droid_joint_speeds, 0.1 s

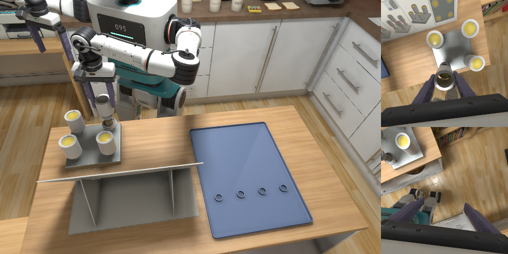R joints 109 69 -71 136 -56 109 -106, 259 -259 232, 0 0 -100, 0 -100 0, 128. L joints 100 22 -82 103 102 -99 106, 395 45 178, 0 0 -100, 39 -92 0, 57. Torso joints 368. Base. Camera 928 560 837, -63 -20 -75, -35 93 5

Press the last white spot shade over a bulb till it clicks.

[0.00, -0.02, -0.01, -0.01, -0.01, 0.00, 0.00, 0.00, -0.10, 0.02, -0.06, 0.04, -0.10, 0.07, -0.01, 0.63, -0.001, 0.000, 0.000, 0.00]
